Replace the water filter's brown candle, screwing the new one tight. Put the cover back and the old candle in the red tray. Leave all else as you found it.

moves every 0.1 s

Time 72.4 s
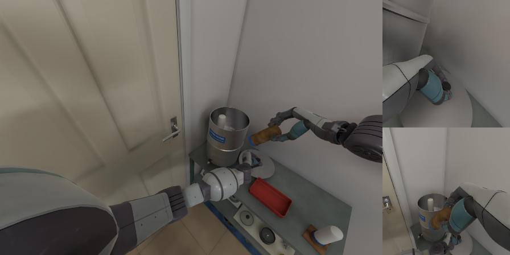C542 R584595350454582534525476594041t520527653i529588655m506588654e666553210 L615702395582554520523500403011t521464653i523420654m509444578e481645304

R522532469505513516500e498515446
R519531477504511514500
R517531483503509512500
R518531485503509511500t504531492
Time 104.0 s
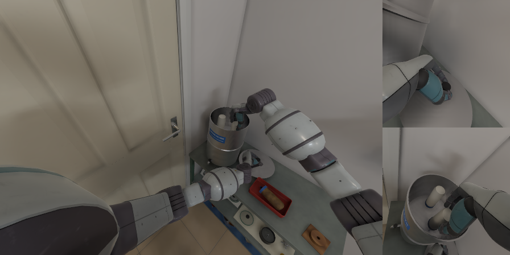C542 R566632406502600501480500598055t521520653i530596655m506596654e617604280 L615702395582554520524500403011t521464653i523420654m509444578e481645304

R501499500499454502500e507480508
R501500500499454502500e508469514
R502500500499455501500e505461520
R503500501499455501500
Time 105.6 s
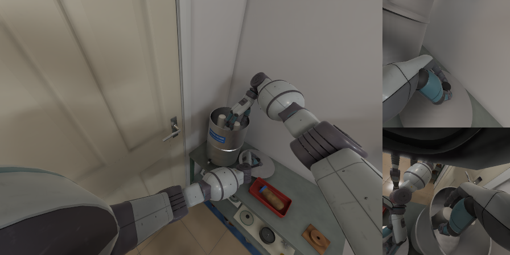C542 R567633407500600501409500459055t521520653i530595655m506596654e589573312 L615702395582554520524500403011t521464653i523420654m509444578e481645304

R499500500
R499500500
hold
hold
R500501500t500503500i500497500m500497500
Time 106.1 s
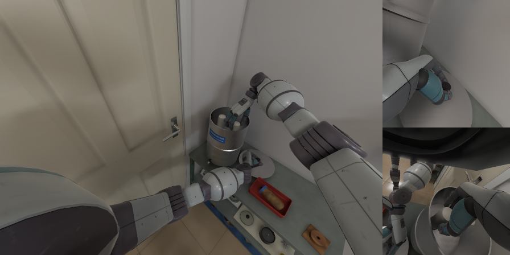C542 R567633407500600501409500459055t521520653i530595655m506596654e589573313 L615702395582554520524500403011t521464653i523420654m509444578e481645304

R500502500t500505500i500494500m500495500
Ri500494500m500495500
R500501500500501500500t500504500i500494500m500495500
R500501500500502500500t500499500i500499500m500495500
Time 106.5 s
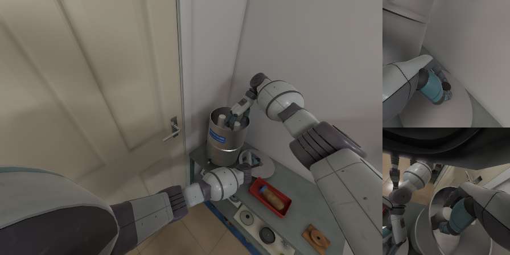C542 R567634407500600501408500460045t521524653i530590655m506589654e589573312 L615702395582554520524500403011t521464653i523420654m509444578e481645304

R500501500500504500500m500495500
R500501500500513500500m500495500e521508489
R500502500500524500500t501511499i500491498m500497499
R501502498500537500500t502523496i499484496m500495498
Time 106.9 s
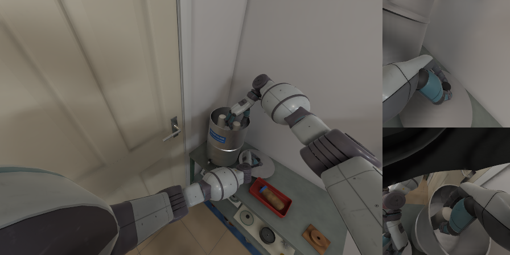C542 R566634407501600500403501476044t521523653i530589655m506586655e597576308 L616702395582554520524500403011t521464653i523420654m509444578e482645304

R501501498501547501500t503531492i499479494m500492496
R500501498502551502500i499480495e553531453
R499500498502549502500t504530493i500479495m501490497
R499500498501546502500
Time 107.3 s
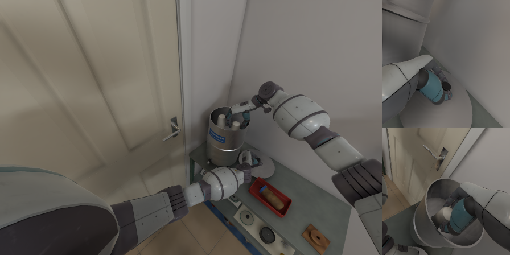C542 R566634407501600500412501547041t519526653i530587655m505586654e615587292 L615703396582554520523500403011t521464653i523420654m509444578e481645304

R498501499501544502500t505529493e525521469
R498501499502543501500
R498501498502542501500
R498500499501542500500t508530493
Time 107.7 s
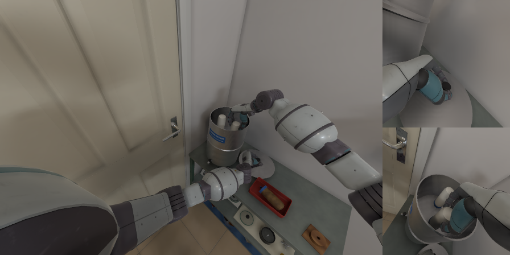C542 R566634407500600500453500588040t518526653i531587655m506587654e623593282 L615702395582554520523500403011t522464653i523420654m509444578e481645304

R497500499501542500500
R497500499501544500500
R497500499501546500500
R497500500501549500500
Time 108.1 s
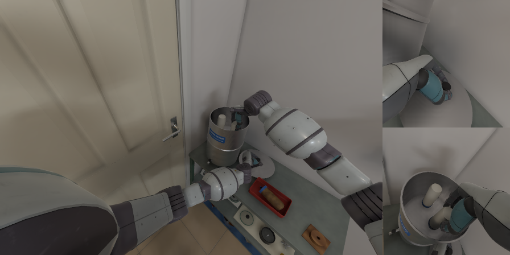C542 R566634407500600500513500599040t519527653i531588655m506587654e621598281 L615702395582554520524500403011t522464653i523420654m509444578e481645304

R497500500501553499500
R497500501501557499500e457510527
R497500501501559499500
R497499501501556499500t507529493i498478494
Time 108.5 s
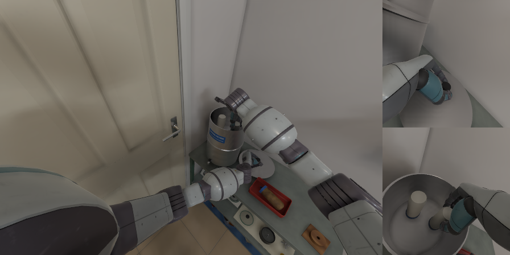C542 R567634407499600501579501561040t520526653i531588655m506587654e605602291 L615702395582554520524500403011t521464653i523420654m509444578e481645304

R497499501500547498500e451498529
R498499501500534498500
R498499501500518498500
hold
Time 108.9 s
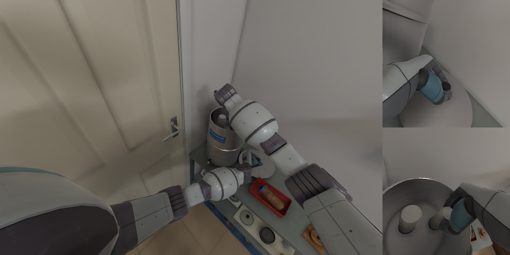C542 R567634407500600501597500526041t521526653i530588655m506587654e591602299 L615702395582554520524500403011t521464653i523420654m509444578e481645304

R498499501500501499500
hold
Rt506525494i500481495m500491497
Rt502511498i500492498m500496499
R499498501500499499500t500499500i499500500m501500500
R499498501500498499500i499500500m501501500
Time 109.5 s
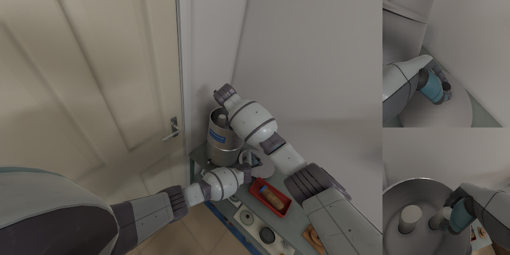C542 R567634407500600501597500525043t521526653i530590655m505588655e591602299 L615702396582554520524500403011t521464653i523420654m509444578e481645304

R499498501500497500500t500499500i499500500
R499497500500486500500i500501500m500501500
R499496499500471500500t500498500i501502500m500501500
R499496498500457500500t500494500i501506499m500506499e544498477
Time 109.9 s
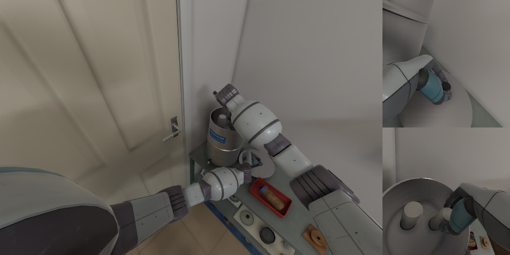C542 R567633407501600501590499544047t521524653i529592655m506590655e597602296 L616702395582554520524500403011t521464653i523420654m509444578e482645304

R499498498499449500500i501506499m500507499e550495472
R500498499499444500500t501497500i500503500m500507499
R500500499500443501500t501500500m500502500
R500499499500445502500m500499500e539490475
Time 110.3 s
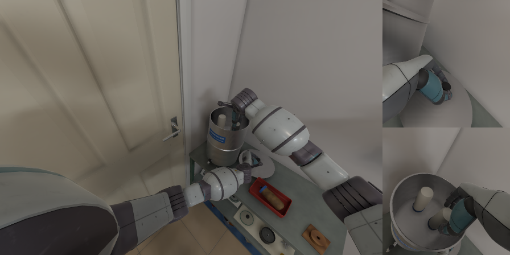C542 R566632407502600500537500593057t521519653i530597655m506598654e615600286 L615702395582554520524500403011t521464653i523420654m509444578e481645304

R501499498500448502500t500501500
R501498499500452502500
R501499500500454502500e518475497
R500500500500456501500e518460505
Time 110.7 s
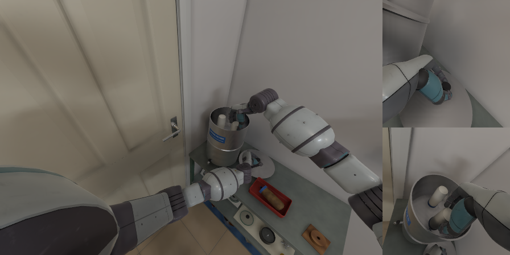C542 R565632406501600500469500595056t521520653i530596655m506596654e624593281 L615702395582554520524500403011t521464653i523420654m509444578e481645304

R503498501500458501500e513454511
R502500500499460501500e500471515
R502500501499461501500
R501501501498459501500
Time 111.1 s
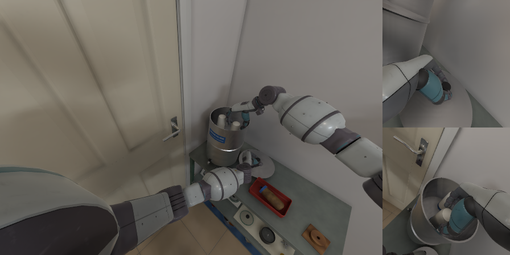C542 R566632406502600501423500563055t521520653i530596655m506596654e626581287 L615702395582554520524500403011t521464653i523420654m509444578e481645304

R501501501498456501500
R500500501499453500500
R500501501499451500500
R500501501499451499500e441473546
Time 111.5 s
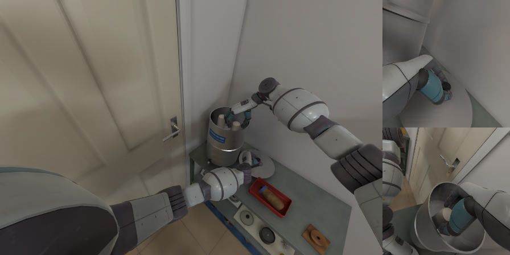C542 R566633406500600502401500513055t521520653i530596655m506596654e610578300 L615702395582554520524500403011t521464653i523420654m509444578e481645304

R499502501498456499500
R499501501498467498500
R499502500498482498500
R501501499
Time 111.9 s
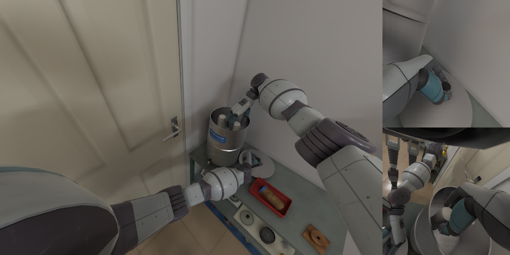C542 R567634407499600501409500459055t521520653i530596655m506596654e591570312 L616703395582554520524500403011t521464653i523420654m509444578e482645304

R502499499
hold
hold
R499500500500500500500
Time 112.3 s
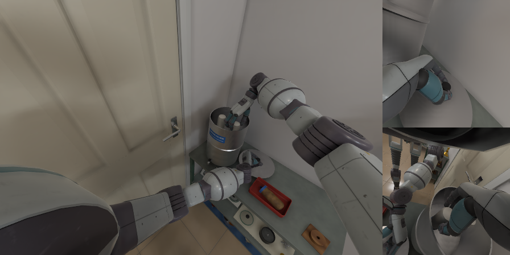C542 R567634407500600501409501459055t521520653i530596655m506596654e590569313 L615703396582554520524500403011t521464653i523420654m509444578e481645304

Rt500502500i500496499m500498500
R500501500t500505500i500494499m500495500
R500502500500501500500
R500502500t500504500i500496500m500495500
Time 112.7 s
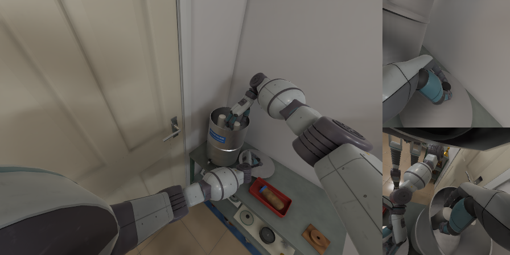C542 R567634407500600501409501459048t521523653i530591654m506592654e590570313 L615703396582554520524500403011t521464653i523420654m509444578e481645304

R500501500500501500500t500499500i500496500m500496500
R500501500500502500500i500501500m500496500
R500501500500506500500m500496500
R500501500500516500500m500499500
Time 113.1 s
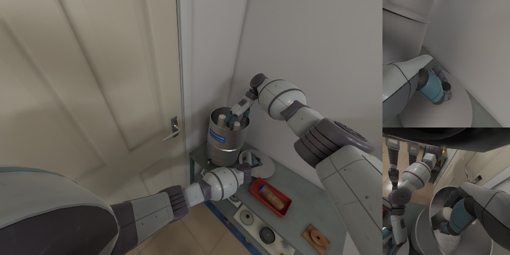C542 R567634407501600500407501463046t521522653i530591654m506588654e592571312 L616703396582554520524500403011t521464653i523420654m509444578e482645304

R501501500501528500500t501510499i500494500m500498500
R501501498501541501500t502522496i500486498m500495498e559523462
R501500498501548502500t503531493i500480496m500491497
R500500498501549502500
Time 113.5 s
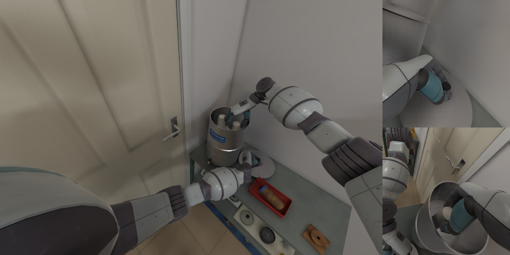C542 R566635407502600500401502512041t520526653i530589654m505587654e611578299 L615703396582554520524500403011t521464653i523420654m509444578e481645304

R499500498502547502500t505530493i499479495m501488497e546513460
R498500498502544501500
R498500498502541501500t505530492
R498500498501539502500e520506478
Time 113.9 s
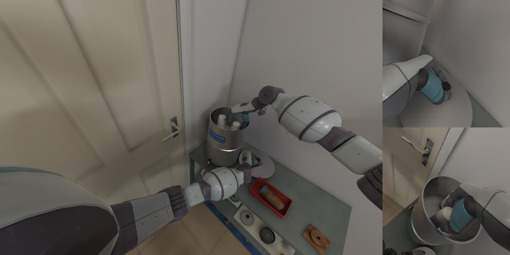C542 R566634407502600500426501567040t519526653i530588655m506586655e625581286 L615702395582554520523500403011t521464653i523420654m509444578e481645304

R498500498501538502500
R498500498501537501500
R498500499501537500500
R497500499501539500500t507529492i499479494
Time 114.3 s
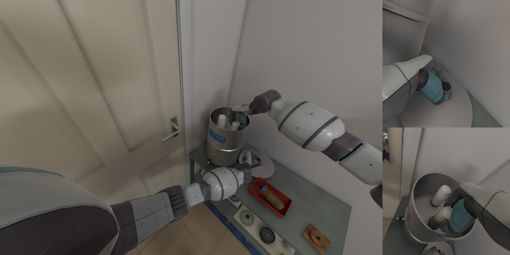C542 R566634407500600500469500595040t519527653i530589655m506587655e629582282 L615703395582554520524500403011t521464653i523420654m509444578e481645304

R497500499501542500500
R497499500501545500500
R497499500501550500500
R498499500501555499500e465510526
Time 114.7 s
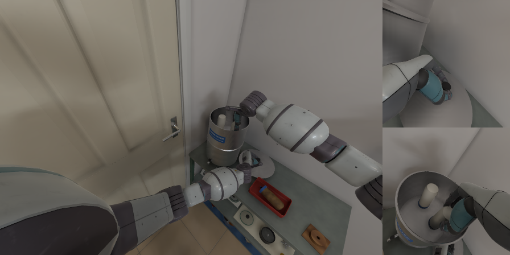C542 R566635407499600500522500598040t521527653i530589655m506587655e623587285 L615703395582554520524500403011t521464653i523420654m509444578e481645304

R498499501501558499500
R498499502500558499500e449506535
R498498501500552499500
R499498501500542498500
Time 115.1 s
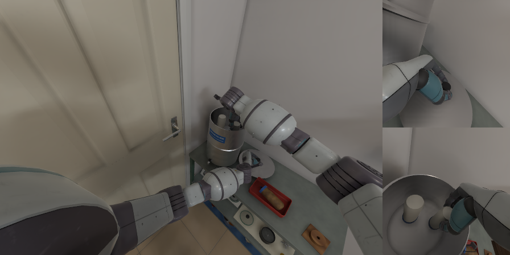C542 R567635407498600501588501547040t521527653i530589655m506586655e606591297 L615702395582554520524500403011t521464653i523420654m509444578e481645304

R499498501500526498500
R499498501500512498500
hold
hold
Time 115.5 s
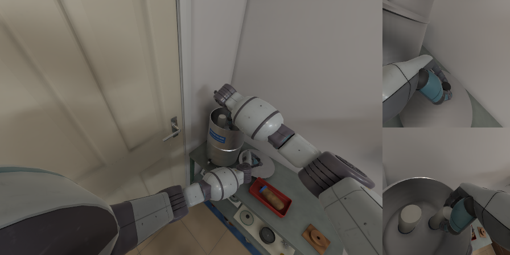C542 R567635407500600500597500525040t521527653i530589655m506586655e598591301 L615702396582554520524500403011t521464653i523420654m509444578e481645304

R499498501500499499500t504525494i499482495m500490496
R499497501t501511499i500492499m500496499
R499497500500498499500t500499500i501500500m501500500
R499497500500496499500i500501500m501501500
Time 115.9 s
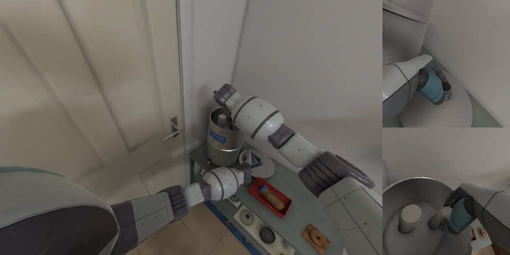C542 R567635407500600500597500526042t521526653i530590655m505587655e599591301 L615702396582554520524500403011t521464653i523420654m509444578e481645304

R499495500500483499500e519494492
R499494500500469500500t500500499i499500500m500500499e534492484
R500496499500455500500t500498500i500501500m500501500e546492475
R499499498500447501500t500494500i500506499m500506499e549493469
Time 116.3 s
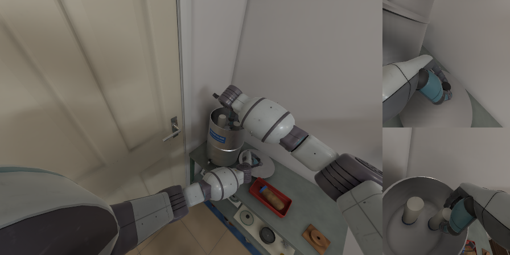C542 R566633407501600500580499560046t521524653i530592655m506590655e610588296 L616702395582554520524500403011t521464653i523420654m509444578e482645304

R499499498499443501500m500508499
R499498499500444501500t500497500i500504500
R500499499500447501500i500500501m500502500e535486476
R501500499500451501500t500501500i500499500m500499500e528481482
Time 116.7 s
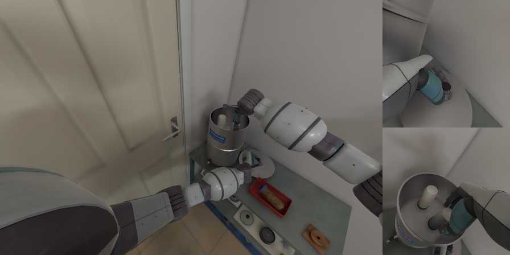C542 R566632407502600500525500597057t521519653i530597655m506597654e625584285 L615703396582554520523500403011t521464653i523420654m509444578e481645304

R502499499500456501500
R501499500500459502500
R500501500499461502500
R501500501499462501500
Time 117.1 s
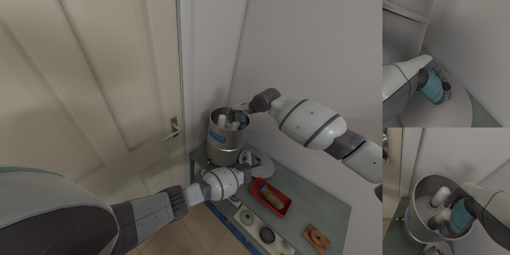C542 R566632406502600501459500591055t521520653i530596654m506596654e630579283 L615703396582554520524500403011t521464653i523420654m509444578e481645304

R501500501500462501500
R501500501500462501500
R501501500499461501500
R500501500498459500500
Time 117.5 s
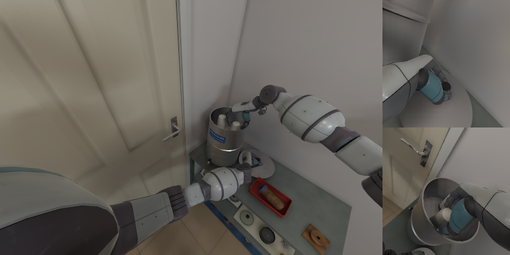C542 R566632406501600502418500558055t521520653i530596654m506596654e625580288 L615703396582554520524500403011t521464653i523420654m509444578e481645304

R500501501498457500500e465491533
R500501501499453500500
R500501501499450499500
R499502501498453499500e439474545
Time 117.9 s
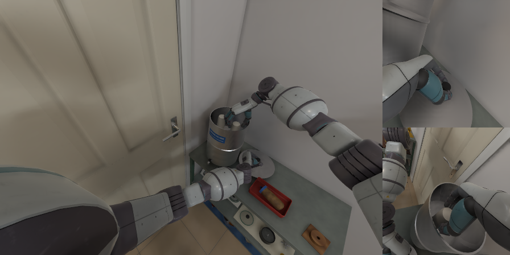C542 R567633406500600502400500506055t521520653i530596654m506596654e609576302 L615702395582554520524500403011t521464653i523420654m509444578e481645304

R499502502498459499500
R500502501499473499500
hold
R501500498499497498500
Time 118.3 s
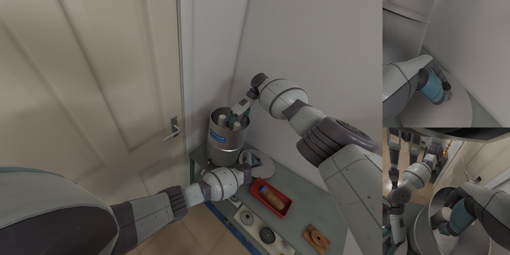C542 R567634407499600502409500459055t521520653i530596654m506596654e592569312 L616702395582554520524500403011t521464653i523420654m509444578e482645303

hold
hold
hold
R499501501
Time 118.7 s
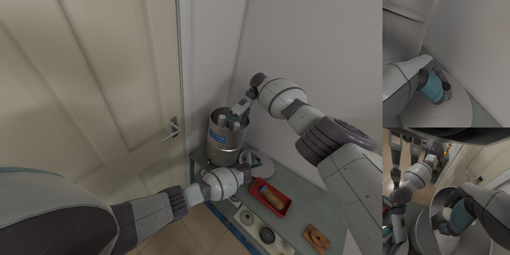C542 R566634406500600501409501459055t521520653i530596654m506596654e591569313 L615702395582554520524500403011t521464653i523420654m509444578e481645304

R500502500500501500500t500504500i500496500m500496500
Rm500495500
R501502500500501500500t500504500i500496500m500495500
R500501500500501500500t500504500i500496500m500495500
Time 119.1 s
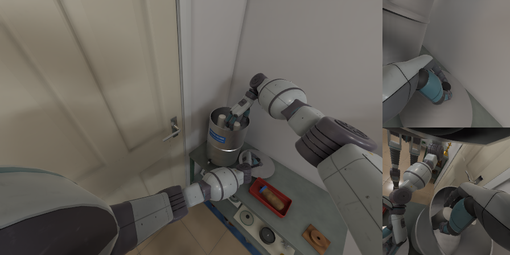C542 R566634407500600501409501459048t521524653i530592654m506591654e591569313 L615702395582554520524500403011t521464653i523420654m509444578e481645304

R500501500500504500500i500496500m500495500
R500500500500513500500t500498500i500496500m500495500
R500501499500524500500t500499500i500501500m501500500e538511478
R500501499501538501500t501511498i500494499m500498499e556513466
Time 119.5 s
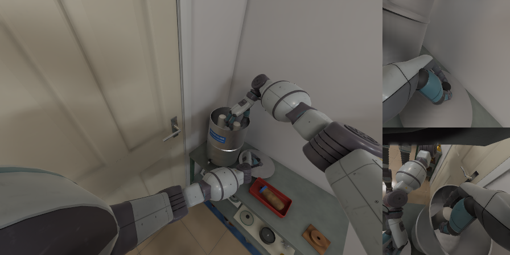C542 R566635406501600500403501475045t521522653i530589654m506587655e599572308 L616702395582554520524500403011t521464653i523420654m509444578e482645304

R501500499501547501500t502525495i500488497m500495498
R500500498501549502500t503532492i499481495m500490497e559512456
R499500498502546502500t504529493
R499500498502544502500t505529493i499480495m501489497
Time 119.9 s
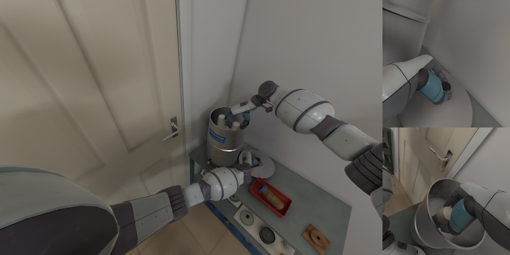C542 R566635407502600500405502531041t520527653i530589654m506587654e620575293 L615702395582554520523500403011t521464653i523420654m509444578e481645304

R499499499502540502500e532496472
R499499499502536502500
R498499499501534501500e520482486
R498500499501534501500
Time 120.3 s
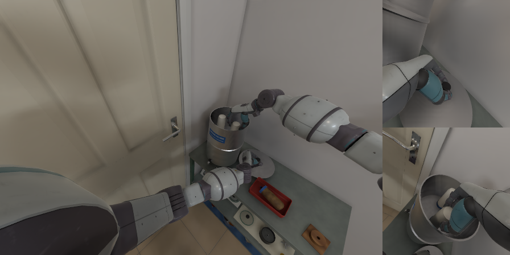C542 R566635407501600500435500576041t520527653i530589654m506587654e630572285 L615702395582554520524500403011t521464653i523420654m509444578e481645304

R498500499501535501500
R498500498501535501500
R498500499501536500500
R498500499501538500500e493502506
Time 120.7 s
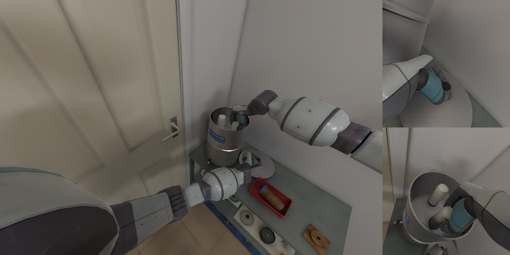C542 R566635406500600499483501599041t520527653i530590654m506588655e632569284 L615702395582554520524500403011t521464653i523420654m509444578e481645304

R498499500502541500500
R498499500502547499500
R499499500501553499500e470510525
R499499501501557499500
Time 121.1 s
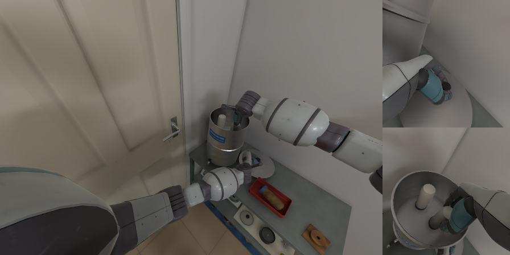C542 R566635407499600500545500589041t521528653i530590655m506588655e625573290 L615702395582554520524500403011t521464653i523420654m509444578e481645304

R499499501501558499500e454508534
R500498501501553499500
R500498501500545498500
R500498500500530498500
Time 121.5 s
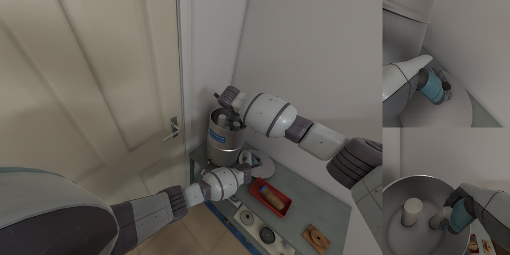C542 R567635407498600501593501537041t521527653i530590654m506587655e608577302 L615702395582554520524500403011t521464653i523420654m509444578e481645304

R500498500500514498500
hold
hold
hold
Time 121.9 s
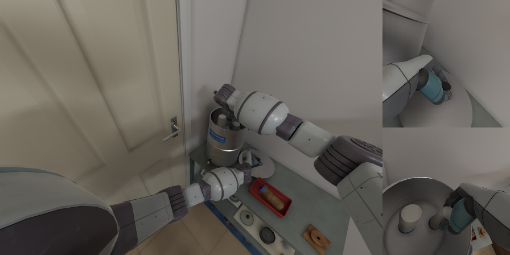C542 R566635407499600500597500525041t521527653i530590654m506587655e604578304 L615702395582554520524500403011t521464653i523420654m509444578e481645304

Rt504527493
Rt502513497i500490498m500495498
R500498500500499499500t500499500i500501500m500500501
R499497501500498499500m500501500
R499497500500495499500e505494499
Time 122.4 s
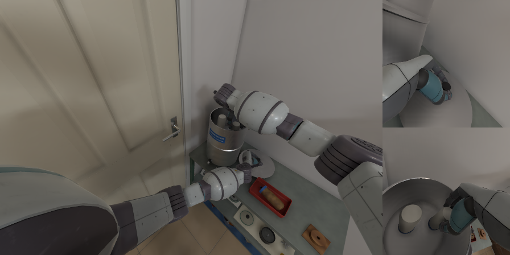C542 R566634407500600500596500527045t521524653i530591655m506589655e604577304 L615702396582554520524500403011t521464653i523420654m509444578e481645304

R499497499500483500500t500501500i500501500m500501499
R499497499500469500500t500499500i500502500m500501499
R499497499500455500500t500495500i500506500m500505500e542489475
R499498499500448500500t500495500i500506500m500508500
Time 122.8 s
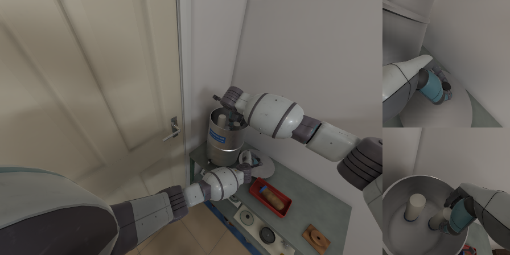C542 R566633407501600500573499568051t521522653i530595655m506593655e614574299 L615702395582554520524500403011t521464653i523420654m509444578e481645304

R500498498500444501500i500503500e545488467
R500499498499444501500t500499500i500499500m500502500
R501498499500448501500m500499500e532484475
R500500499500454501500
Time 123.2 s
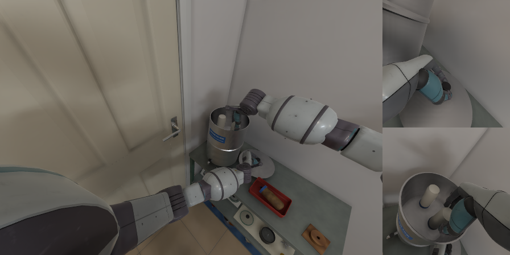C542 R566633407502600500508500600056t521520653i530596655m506597655e629568288 L615703395582554520523500403011t521464653i523420654m509444578e481645304

R500499499500459502500e516488488
R500500500500462502500 Lt504471490
R502499501500465502500
R501500500500467501500
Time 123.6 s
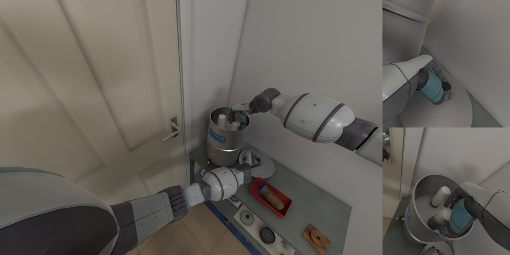C542 R566632406501600501458500591055t521520653i530596655m506596655e633565284 L615702395582554520524500403011t522464653i523420654m509444578e481645304

R500500500500467501500
R500501500499466501500
R500501501499466501500
R500500501499464500500e479504519
